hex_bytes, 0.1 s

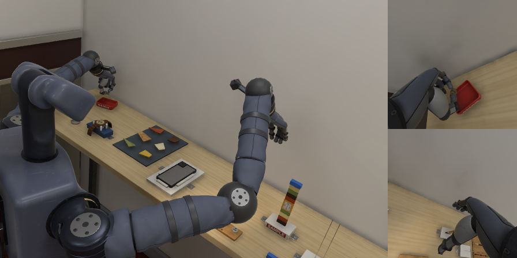R 309 570 989, 0 100 0, 77 0 63, 96, tips 15 -12 123, 21 106 124, 4 106 125, -13 107 122, -28 104 102. L -286 794 1616, 0 100 0, -43 0 -90, 6, tips 18 -32 107, 18 -61 108, 6 -44 65, -10 -42 58, -22 -41 53. Camera 855, 8 49 87, 99 -16 0

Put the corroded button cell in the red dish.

800800800800800800000800800800800800800800800800800800800800800800800800800800800800F9A8008008008008008008008008008017FF80D7FF80080E
